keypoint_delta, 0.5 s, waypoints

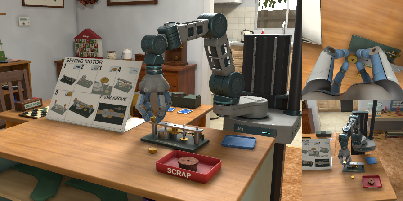R 9 339 1205, 0 100 0, 47 0 -88, 37, tips 0 -28 158, 28 0 157, 0 28 158, -28 0 157. Base. Camera 423, 0 23 97, 100 1 0

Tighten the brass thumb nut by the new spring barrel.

R500500500479500448521500552t500505500i496500500m500495500r505500500
